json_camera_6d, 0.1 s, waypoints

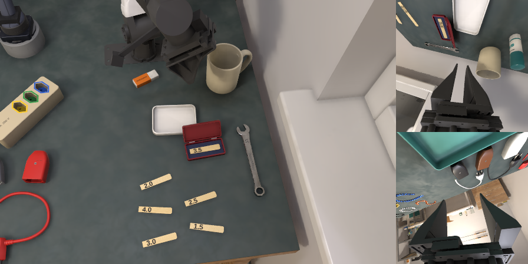R -698 7 650, 12 94 33, 99 -8 -11, 75. L -19 -112 725, 51 55 66, 3 -78 62, 20. Camera 718, 3 -48 -88
{"right": {"position": [-0.698, 0.007, 0.650], "rotation": [0.078, -0.342, 0.937, 0.990, -0.082, -0.112], "gripper": 0.075}, "left": {"position": [-0.019, -0.112, 0.725], "rotation": [-0.860, 0.295, 0.417, 0.034, -0.782, 0.622], "gripper": 0.020}}

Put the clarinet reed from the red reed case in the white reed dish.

{"right": {"position": [-0.698, 0.007, 0.650], "rotation": [0.078, -0.342, 0.937, 0.990, -0.082, -0.112], "gripper": 0.075}, "left": {"position": [-0.002, -0.060, 0.718], "rotation": [-0.788, 0.415, 0.454, -0.133, -0.835, 0.534], "gripper": 0.020}}
